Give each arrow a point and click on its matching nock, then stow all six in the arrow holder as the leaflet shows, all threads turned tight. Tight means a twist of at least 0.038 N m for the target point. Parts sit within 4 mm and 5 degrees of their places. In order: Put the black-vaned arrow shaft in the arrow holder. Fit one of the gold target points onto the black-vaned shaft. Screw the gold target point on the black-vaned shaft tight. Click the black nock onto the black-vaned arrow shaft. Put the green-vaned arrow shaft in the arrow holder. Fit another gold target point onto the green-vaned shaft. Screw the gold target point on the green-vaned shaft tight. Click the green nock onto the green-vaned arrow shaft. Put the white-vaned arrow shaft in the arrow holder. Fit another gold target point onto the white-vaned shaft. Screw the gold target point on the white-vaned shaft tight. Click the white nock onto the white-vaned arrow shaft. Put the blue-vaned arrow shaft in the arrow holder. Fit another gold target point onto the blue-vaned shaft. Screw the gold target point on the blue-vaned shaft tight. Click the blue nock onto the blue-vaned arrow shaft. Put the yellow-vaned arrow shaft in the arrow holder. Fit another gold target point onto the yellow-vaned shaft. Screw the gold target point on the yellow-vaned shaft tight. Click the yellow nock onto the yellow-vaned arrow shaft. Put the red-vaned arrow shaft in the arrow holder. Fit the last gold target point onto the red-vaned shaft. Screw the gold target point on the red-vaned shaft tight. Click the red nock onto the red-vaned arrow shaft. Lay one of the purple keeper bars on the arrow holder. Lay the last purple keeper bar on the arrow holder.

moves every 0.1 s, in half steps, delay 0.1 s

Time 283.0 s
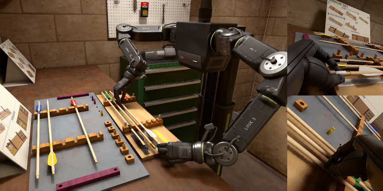C522 R474600484499600500410499456000t513538605i520545605m505538603r492535552l482534546e471526560 L517604395448544573585526545000t513470605i514451606m505463558r492465551l482467546e602538397

hold
L496500501
hold
hold
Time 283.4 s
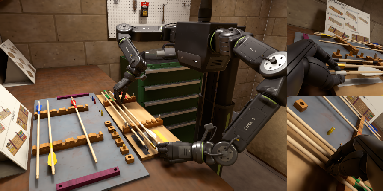C522 R474600484499600500410499456000t513538605i520545605m505538603r492535552l482534546e471526560 L517604395448544573585526545000t513470605i514451606m505463558r492465551l482467546e602538397

L496500503t501493498i501508497
L495500505t501492498i501509497m500500499r499500499l500499499
L493500505m500500498
L493502505t501491497r500499498l500499498
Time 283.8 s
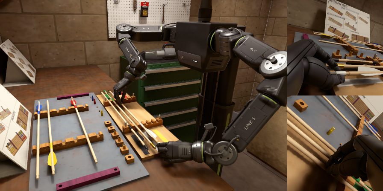C522 R474600484499600500410499456000t513538605i520545605m505538603r492535552l482534546e471526560 L517603396448544573585526545000t513470605i513452606m505463557r492465551l482466546e602538397

L495502505m500500498
Lt501493498i501506498
Lt500498499i500502499m500500501r500501501l500500501
Lt500501500i500499500m500500501
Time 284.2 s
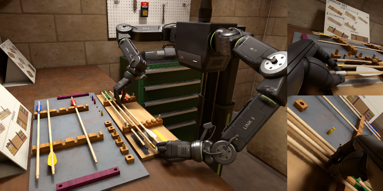C522 R474600484499600500410499456000t513538605i520545605m505538603r492535552l482534546e471526560 L516603397448544573585526545000t513470605i513452606m505463555r492464549l482465544e602538397

Lt500502500i500499500
Lt500502500i500498500
Lt500503500i500498500
Lt500503500i499497500
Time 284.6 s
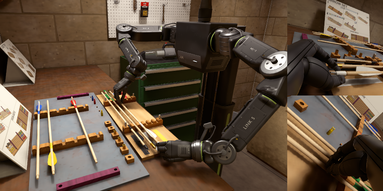C522 R474600484499600500410499456000t513538605i520545605m505538603r492535552l482534546e471526560 L516603397448544573585526545003t513472605i513450606m505463556r492465550l482465545e602538397

Lm500500502r500500502l500500501
Lt500501500m500500504
Lm500500504l501502503
Lt500499500m500501503r500500502
